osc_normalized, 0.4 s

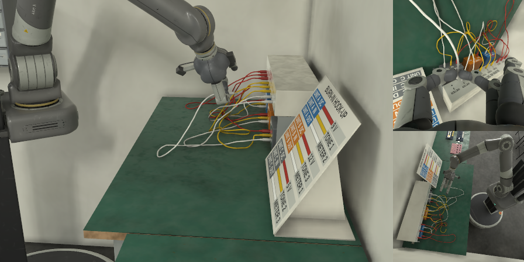R 561 -260 191, 54 32 -78, 37 73 57, 2, tips 0 -15 159, 30 109 170, 0 10 161, -30 97 175. Base. Camera -120 -1391 560, 43 83 -35, 89 -46 0

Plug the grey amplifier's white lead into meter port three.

[0.391, -0.112, 0.167, 0.320, -0.175, -0.152, 1.00, 0.000, 0.007, -0.006, 0.000, -0.009, -0.001, 0.000, -0.012, -0.006, 0.000, -0.008, 0.008, 0.000, 0.000, 0.000]
